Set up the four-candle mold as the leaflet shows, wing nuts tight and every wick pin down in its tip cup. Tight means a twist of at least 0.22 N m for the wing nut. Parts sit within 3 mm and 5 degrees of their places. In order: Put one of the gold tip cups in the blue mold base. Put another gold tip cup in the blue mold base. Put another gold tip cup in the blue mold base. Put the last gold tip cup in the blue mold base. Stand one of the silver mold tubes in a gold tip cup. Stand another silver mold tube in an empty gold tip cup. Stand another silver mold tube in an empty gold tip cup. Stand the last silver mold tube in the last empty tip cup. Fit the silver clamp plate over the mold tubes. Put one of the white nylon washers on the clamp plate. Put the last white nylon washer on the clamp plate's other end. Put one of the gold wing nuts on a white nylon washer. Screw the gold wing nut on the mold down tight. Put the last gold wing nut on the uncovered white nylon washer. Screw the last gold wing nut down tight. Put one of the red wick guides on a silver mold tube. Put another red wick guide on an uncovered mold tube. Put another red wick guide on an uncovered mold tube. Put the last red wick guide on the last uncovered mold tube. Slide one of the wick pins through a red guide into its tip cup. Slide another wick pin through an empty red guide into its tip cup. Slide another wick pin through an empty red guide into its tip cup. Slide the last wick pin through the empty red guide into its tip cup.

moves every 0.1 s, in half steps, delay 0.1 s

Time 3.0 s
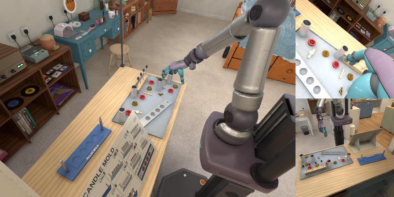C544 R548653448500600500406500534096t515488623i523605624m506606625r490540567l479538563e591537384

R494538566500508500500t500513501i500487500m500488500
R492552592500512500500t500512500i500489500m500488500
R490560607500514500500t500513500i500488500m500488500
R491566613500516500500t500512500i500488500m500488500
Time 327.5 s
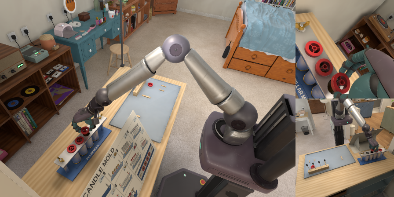C544 R436682376500600500400500493035t515520624i524571626m507571625r490543556l478542551e531574391

R503518504
R504526501
R504528501
R504524501
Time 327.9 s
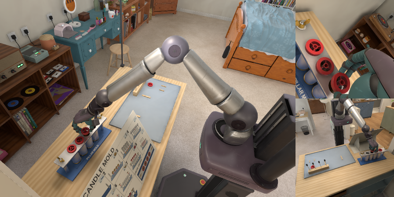C544 R436685376500600500400500493035t515520624i524571626m507571625r490543556l478542551e530576391

R502520502
R502514502
R502508500
hold
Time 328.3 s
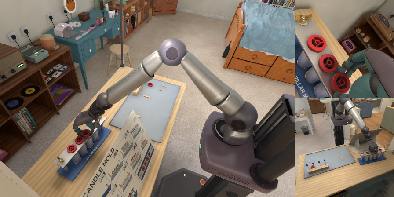C544 R436689376500600500400500493035t515520624i524571626m507571625r490543556l478542551e529578391

hold
Rt501506499i499497499
Rt500502500i500499500m500499500
Rt500499500i500501500m500501500
Rt500497500i500503500m500503500
Rt500495500i500505500m500505500
Ri500505500
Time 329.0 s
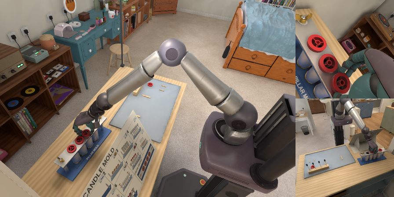C544 R436689376500600500400500493038t514519624i524572625m507572625r490543556l478542551e529578390

Rt500496500m500503500
Ri500504500
Rt501500500
Rt500501500i500504501m500501500
hold
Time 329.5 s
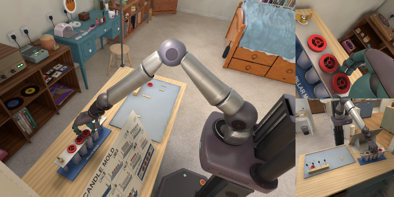C544 R436689376499600500400499493046t514515624i524576626m507577625r490543556l478542551e529578390

Rt500501500
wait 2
R504470501t500497500i501509500m500504500r500498503l501498503
R509442503i501510499r500499503l500499503
R527420518502508500500i500505499r500498507l500499504
R556424534502516500500t501499500i499499499r500500504l500499502
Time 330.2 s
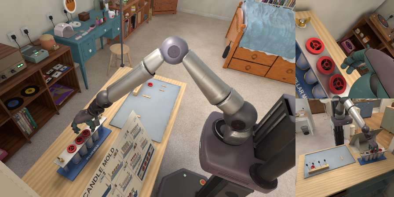C544 R436684376500600500400500493054t514513624i524585625m507581625r490542559l478541554e530576391

R583450554500528500500i499497500r500500504l501498504
R604482567500534500500i500497500r500500502l501499504
R613506573500538498500r500500502
R617516577500538498500r500500502
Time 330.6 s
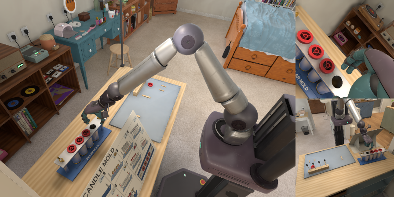C544 R450676385500600500400500508054t515513624i524582625m507581625r490541564l479539558e539562386

R617520577500540500500r500499501l500500501
R619522576500540500500r500499501
R617522577500540500500r500499501
R617522577500540500500
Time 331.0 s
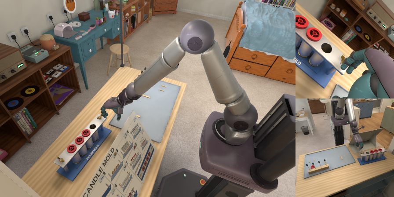C544 R469680397500600500405500531053t515513624i524581625m507581625r490540566l478539559e542555375

R618522579500540500500
R616522581502538500500
R611524586502540500500e489508496
R603524591502540498500e485514510
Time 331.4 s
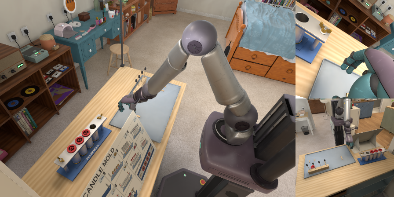C544 R488684410499600500414500551053t515513624i524581625m507581625r490540566l478539559e542554370

R595526600500540498500e484520525
R588526608500540500500e484524541
R577526617500542500500
R566524621500542500500
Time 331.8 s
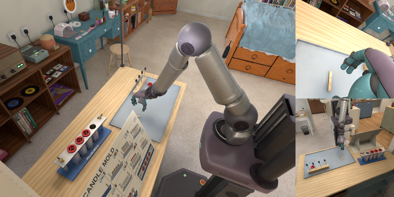C544 R503688427500600500428500570053t515513624i524581625m507581625r490540566l478539559e540557374

R552524627500540500500
R543524631502538500500
R533522634502538500500
R527522635502538500500
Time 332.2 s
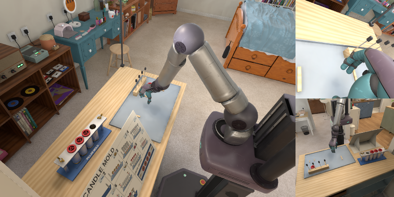C544 R511693448500600500446500584053t515513624i524581625m507581625r490540566l478539559e539562386

R523522636500536500500
R521522636500536500500
R521522636500536500500
R521522634502536500500
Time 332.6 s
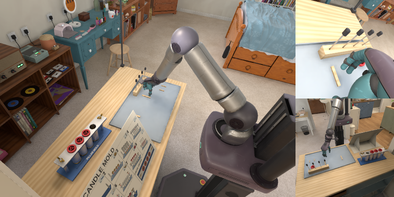C544 R515696471500600499465501594053t515513624i524581625m507581625r490540566l478539559e539570398

R521522634502536500500
R521520634502536500500
R521520634502536500500
R521520632502536500500
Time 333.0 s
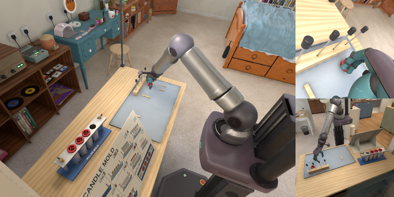C544 R518700494501600499485501599053t515513624i524581625m507581625r490540566l478539559e540580410

R519518619502532500500
R516516599502528502500
R510508563
hold
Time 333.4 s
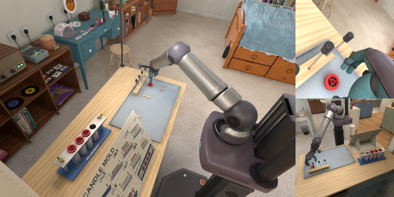C544 R521704513500600500504500600053t515513624i524581625m507581625r490540566l478539559e542594419

hold
R502498500500502500500
hold
hold
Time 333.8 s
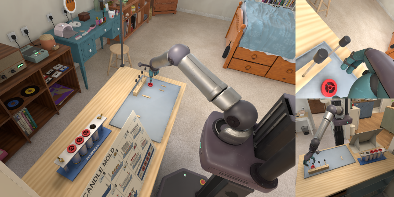C544 R521704516500600500506500600053t515513624i524581625m507581625r490540566l478539559e542597421

hold
R502516498
R501536496
R501554496
R502560498
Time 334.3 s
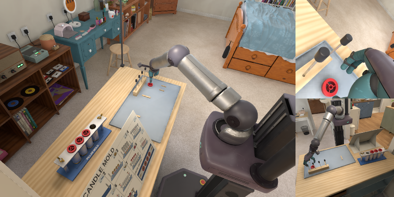C544 R521706516500600500506500600053t515513624i524581625m507581625r490540566l478539559e542599421

R502554498
R502546498
R502528498
R502514498
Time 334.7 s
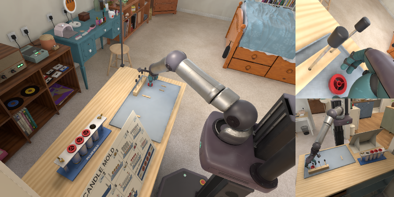C544 R521716516500600500506500600053t515513624i524581625m507581625r490540566l478539559e541607423

Re505504505
hold
hold
hold
